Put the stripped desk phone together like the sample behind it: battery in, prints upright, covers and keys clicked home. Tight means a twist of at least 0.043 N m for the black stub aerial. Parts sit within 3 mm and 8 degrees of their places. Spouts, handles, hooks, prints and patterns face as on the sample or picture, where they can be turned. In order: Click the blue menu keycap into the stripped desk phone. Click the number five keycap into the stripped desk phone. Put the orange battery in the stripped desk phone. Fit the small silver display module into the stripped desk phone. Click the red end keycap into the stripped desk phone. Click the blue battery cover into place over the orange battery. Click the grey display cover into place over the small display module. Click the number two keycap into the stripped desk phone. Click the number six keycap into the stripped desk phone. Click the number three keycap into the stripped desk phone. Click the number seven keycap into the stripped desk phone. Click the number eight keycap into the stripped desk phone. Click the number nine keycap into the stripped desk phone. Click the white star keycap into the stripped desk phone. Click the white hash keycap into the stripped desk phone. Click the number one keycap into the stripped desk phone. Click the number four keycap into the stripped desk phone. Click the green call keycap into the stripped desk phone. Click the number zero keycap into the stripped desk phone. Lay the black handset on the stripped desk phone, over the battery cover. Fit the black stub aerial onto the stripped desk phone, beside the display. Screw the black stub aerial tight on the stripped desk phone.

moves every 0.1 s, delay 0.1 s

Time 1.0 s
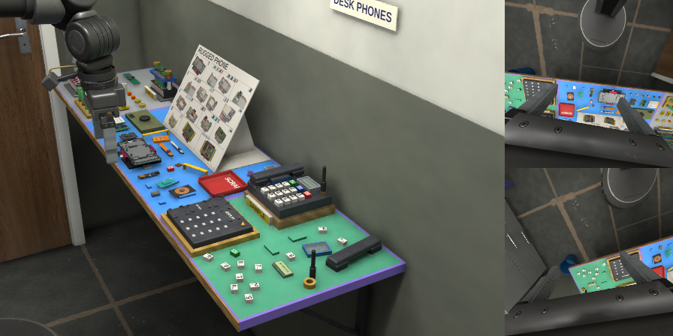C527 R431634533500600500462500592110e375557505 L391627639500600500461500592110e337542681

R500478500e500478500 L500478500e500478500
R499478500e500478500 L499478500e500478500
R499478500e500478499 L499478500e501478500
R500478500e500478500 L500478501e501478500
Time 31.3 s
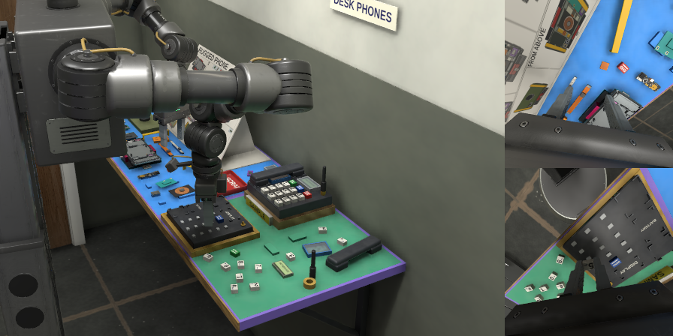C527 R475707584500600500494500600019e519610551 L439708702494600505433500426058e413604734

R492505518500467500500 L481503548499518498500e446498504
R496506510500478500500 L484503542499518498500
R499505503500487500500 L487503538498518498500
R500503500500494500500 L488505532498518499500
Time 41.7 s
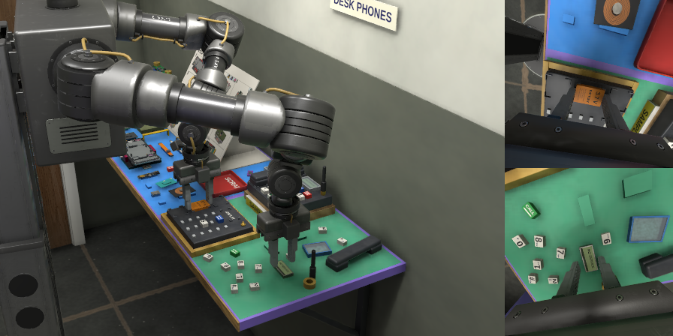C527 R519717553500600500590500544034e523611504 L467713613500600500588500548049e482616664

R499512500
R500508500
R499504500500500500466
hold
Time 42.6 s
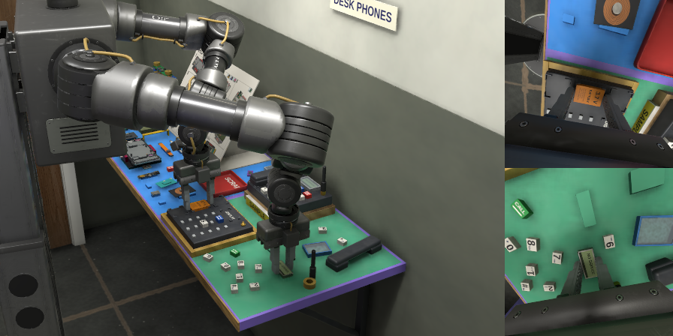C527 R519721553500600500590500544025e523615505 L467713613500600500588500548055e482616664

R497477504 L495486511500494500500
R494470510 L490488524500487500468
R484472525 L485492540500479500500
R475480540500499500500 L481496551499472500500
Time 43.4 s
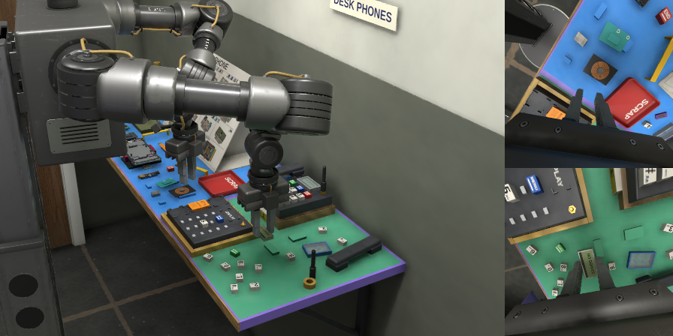C527 R506707573500600500589500545026e525608523 L457707638500600500554500584023e472611691

R468500550 L479501554500468500500
R468501549 L478502555500468500500
R473503541501499500500 L479504555500468500500
R480504531 L481506551500469500500
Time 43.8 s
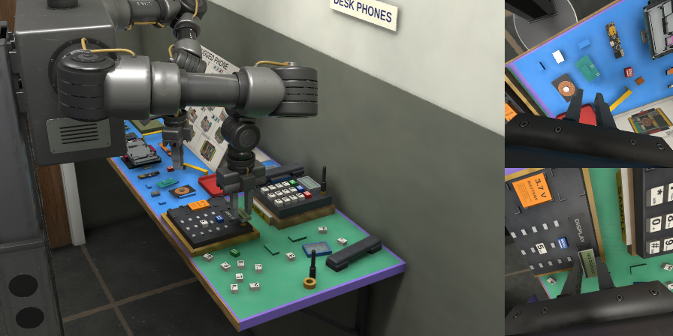C527 R493707593500600500588500547025e520610547 L448707661501600500511500599023e450610716

R488506518 L485510541501472501500e440506533
R494507508 L488514529501475501500e455510520
R499505502 L494514515501483500500
R501502500 L499511506500490500500
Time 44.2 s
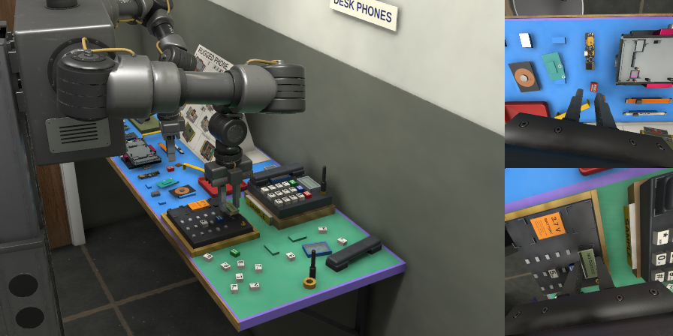C527 R487709602500600501588500547025e516614556 L440712679500600500468500595023e424612730

L500506501500496500500
hold
hold
hold
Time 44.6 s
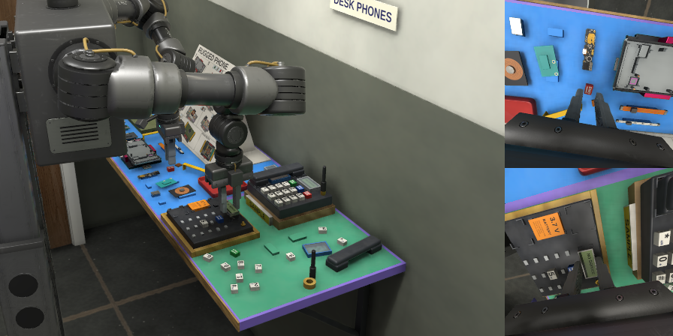C527 R487710602500600501588500547025e516614556 L440714680500600500462500593023e423613730

hold
R501503500499500500500
R501506500
R500507500
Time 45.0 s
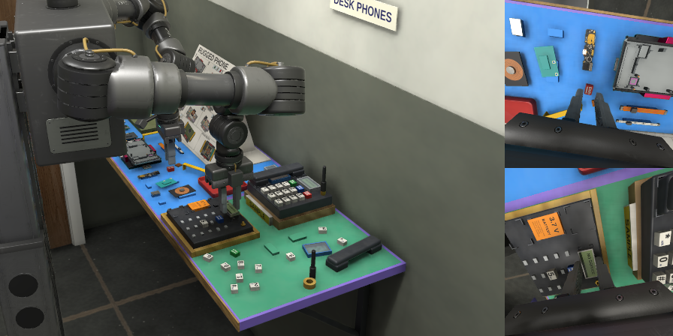C527 R487711602500600500588500547025e516614556 L440714680500600500462500593023e423613730

R500505499
R500505499
R500505500
R500505500
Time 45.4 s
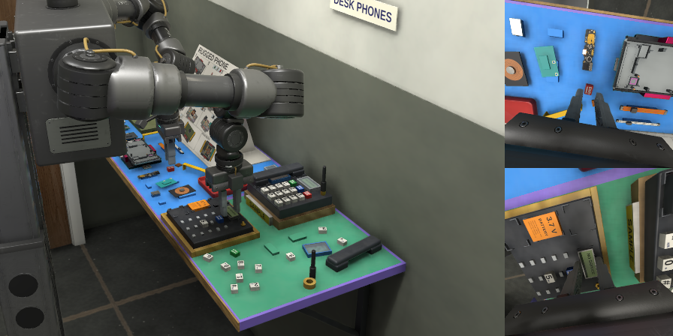C527 R487713602500600500588500548025e515616556 L440714680500600500462500593023e423613730

R500504500
hold
R500502500
R500501500
hold
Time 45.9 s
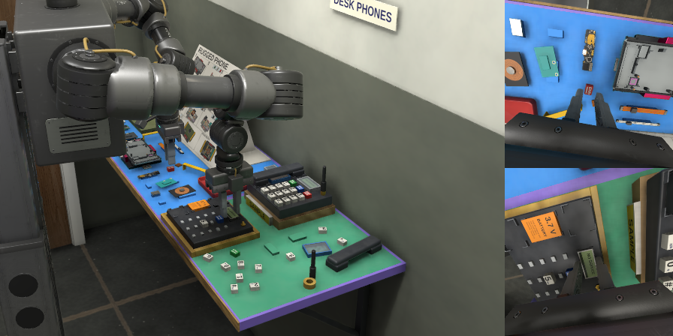C527 R487713602500600500588500547025e515616557 L440714680500600500462500593023e423613730

hold
R500500500
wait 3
R500500500500500500510 L500506499
R500500500500500500506 L499511498500499500500
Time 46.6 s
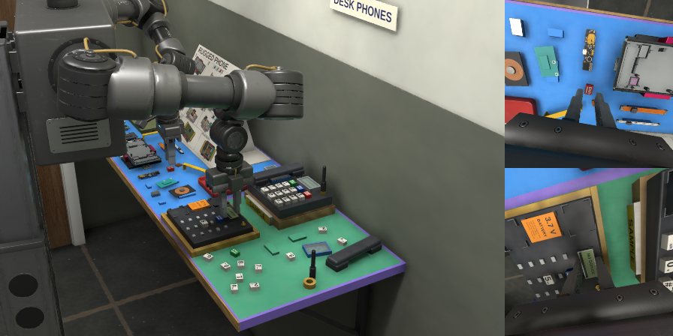C527 R487713602500600500588500547025e515616557 L440714680500600500462500593023e423614730

L499513498
L499511500
L500507500
L500504500500500500477
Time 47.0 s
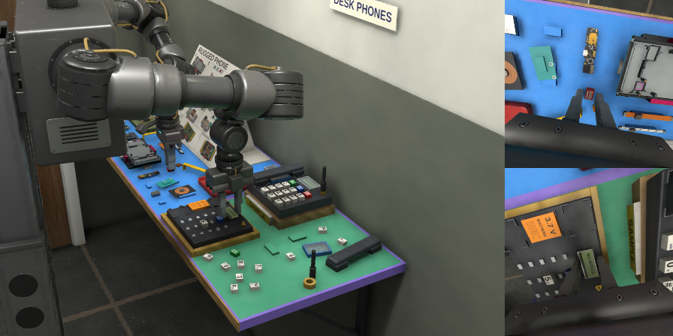C527 R487713602500600500588500547031e515616557 L440719679500600500462500592023e424617729

hold
hold
hold
R500499500 L499499500
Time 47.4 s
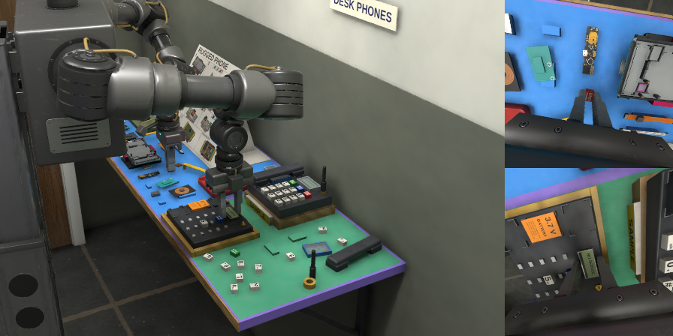C527 R487713602500600500588500547031e515616557 L440720679500600500462500592014e424617729

R500494499 L499494500
R501488499500501500500 L500487499500501500500
R505481495500507500500 L503478495500505500500
R510477490500514500500 L506473487500509500500
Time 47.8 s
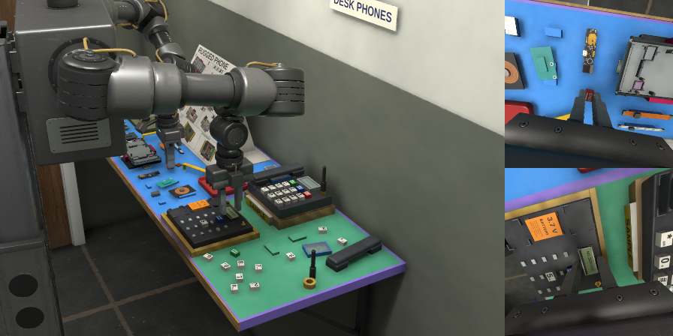C527 R488710602500600500589500546031e516615556 L440716679500600500463500593014e423616729

R522480480500523500500 L513476472500515500500
R532487470500530500500 L520482458500519500500e560494470
R538493465500534500500 L524489450501521500500e570499459
R539496464500534500500 L525493448501522500500e567501451
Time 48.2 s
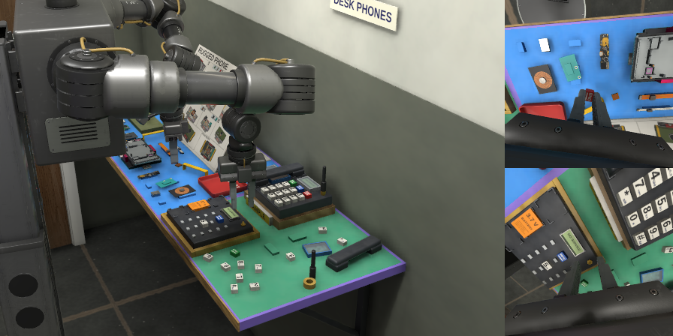C527 R497703593500600500599500513031e520610546 L446708667501600500484500599014e438612724

R539498465500534500500 L524496448500522500500e559501448
R538498466500534500500 L524497449500522500500
R537499466500534500500 L523497450500521500500
R538500465500534500500 L524498449500521500500
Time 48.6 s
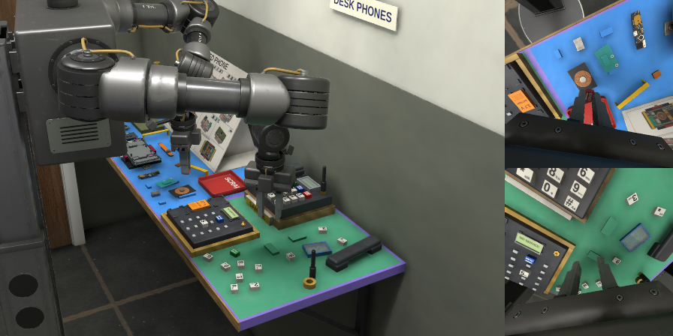C527 R513702579500600500594500465031e524609527 L457706646500600501515499599014e463612703

R539500464500534500500 L525499448500522500500
R539500465500534499500 L525499448500522500500
R538501466500534499500 L524499449499522500500e522497450
R536502467500533500500 L523500449499522500500
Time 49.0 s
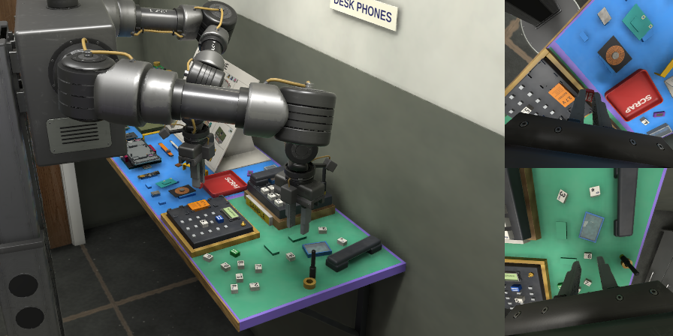C527 R530702565500600500566500425031e525609512 L467705625500600501544499590014e477613681

R531503472500531500500 L524500449500521500500
R525504478499527500500 L524501449500521500500
R514506486499518500500 L524501450500522500500
R506507494500510499500 L523502452499522500500e506498453
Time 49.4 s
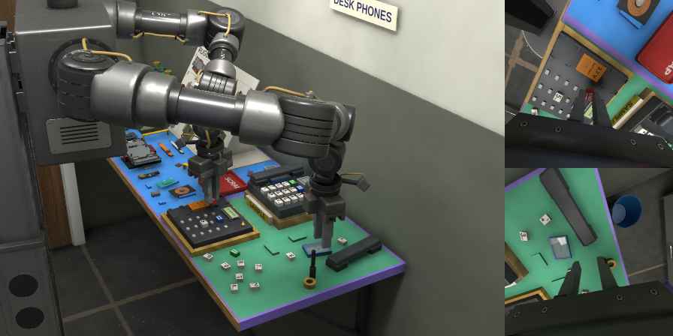C527 R542704554499600500531500405031e524610503 L477706604500600501570500572014e484612661

R501504499500504499500 L520503458499520499500e504496458
L516504468499517499500
L509505481500511499500
R500500501500500500500 L504505492500506500500
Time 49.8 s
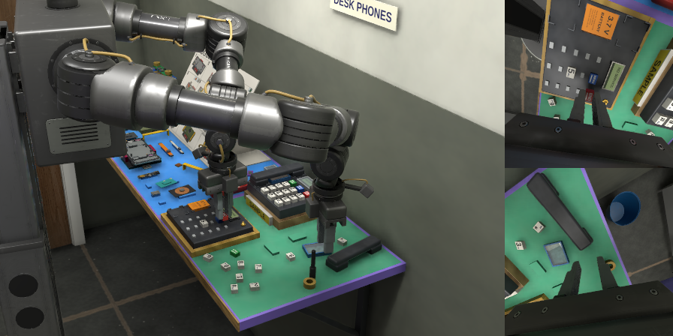C527 R542705554500600500525500403031e523611502 L485707588500600500586500551014e486611644

R500500501 L501504497500503500500
L500502500
hold
hold
hold
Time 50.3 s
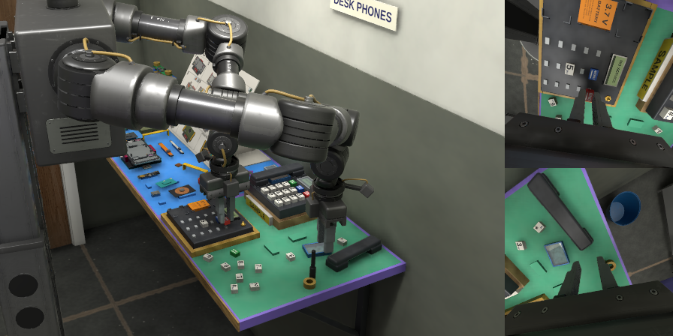C527 R542705554500600500525500403031e523611502 L485709587500600500588500548014e485612641

L500503500
L500507500
L500508500
L501507500
